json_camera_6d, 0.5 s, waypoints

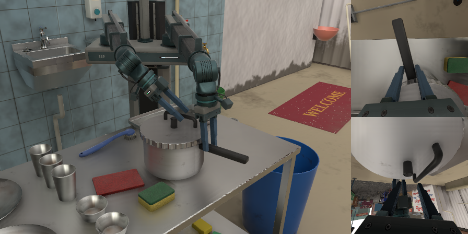R 23 -12 1088, 73 68 12, 34 -51 79, 44. L 109 89 1053, 9 94 33, -69 30 -65, 31. Camera 1455, 0 -91 -41
{"right": {"position": [0.023, -0.012, 1.088], "rotation": [-0.596, 0.531, 0.602, 0.341, -0.511, 0.789], "gripper": 0.044}, "left": {"position": [0.109, 0.089, 1.053], "rotation": [0.714, 0.171, -0.679, -0.695, 0.298, -0.655], "gripper": 0.031}}

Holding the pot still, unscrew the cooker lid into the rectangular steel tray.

{"right": {"position": [0.035, -0.030, 1.105], "rotation": [-0.476, 0.506, 0.719, 0.517, -0.500, 0.695], "gripper": 0.048}, "left": {"position": [0.112, 0.089, 1.053], "rotation": [0.707, 0.177, -0.685, -0.702, 0.296, -0.648], "gripper": 0.000}}
